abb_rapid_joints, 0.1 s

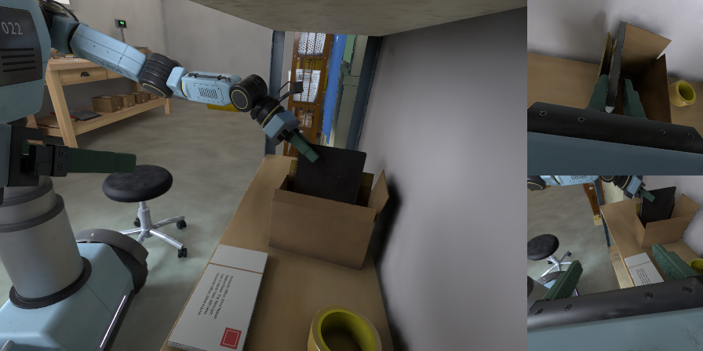R joints -3 44 28 119 -76 81 -52, 380 -317 912, 45 80 -39, 89 -44 12, 110. L joints 66 -2 -60 44 35 -39 -152, 721 -40 817, 74 -36 -57, -37 -92 10, 23. Torso joints 158. Camera 560 -609 1041, 8 89 -44, 100 -6 6
T_ROB_R: MoveAbsJ [-3.2,44.0,27.9,118.8,-75.6,80.6,-51.9], vmax, fine, tool0;
T_ROB_R: g_MoveTo 110.0;
T_ROB_L: MoveAbsJ [66.4,-1.8,-60.2,44.3,34.8,-39.0,-151.9], vmax, fine, tool0;
T_ROB_L: g_MoveTo 22.8;
Set_torso [158.3];

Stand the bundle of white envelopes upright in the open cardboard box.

T_ROB_R: MoveAbsJ [-3.2,44.0,27.9,118.8,-75.7,80.6,-51.8], vmax, fine, tool0;
T_ROB_L: MoveAbsJ [65.9,-0.7,-60.3,46.7,34.0,-40.0,-150.8], vmax, fine, tool0;
